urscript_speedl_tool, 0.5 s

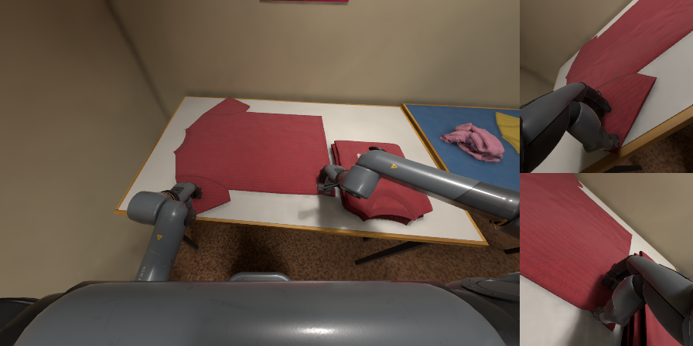R 251 577 348, 0 100 2, 8 -2 100, 43, tips 16 16 123, 26 75 125, 6 76 125, -15 75 121. L -238 577 272, -1 100 1, -7 1 -100, 43, tips 16 -16 124, 26 -75 125, 6 -75 125, -15 -75 121. Base. Head 0 55. Camera 594, 0 82 58, 100 0 0

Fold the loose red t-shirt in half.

speedl(in_tool([0.000, 0.012, -0.001, 0.02, -0.02, -0.01]), a=5) # right
rq_move(179) # right
set_thumb([-0.002, 0.009, 0.000]) # right
set_index([-0.001, -0.013, 0.000]) # right
set_middle([0.000, -0.017, 0.000]) # right
set_ring([0.001, -0.016, 0.000]) # right
speedl(in_tool([0.000, -0.013, -0.001, 0.00, 0.00, 0.00]), a=5) # left
rq_move(182) # left
set_thumb([0.000, -0.010, 0.000]) # left
set_index([-0.001, 0.010, 0.000]) # left
set_middle([0.000, 0.015, 0.000]) # left
set_ring([0.001, 0.016, 0.000]) # left
set_base([0.000, 0.000, 0.000])
set_head([0.00, 0.00])
